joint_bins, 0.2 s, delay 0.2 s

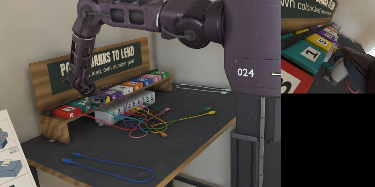R joints -25 106 -74 78 -67 37 -19, -28 -669 936, -7 -27 -96, -100 3 6, 1, tips 16 29 89, 15 47 91, 5 38 52, -9 36 47, -18 35 43. Torso joints 753. Base. Camera 755 170 1322, -76 -58 -29, -59 80 -9

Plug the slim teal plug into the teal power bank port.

137 130 115 130 142 113 118 0 129 130 127 129 126 126 128 128 128 128 128 128 128 128 128 128 128 128 128
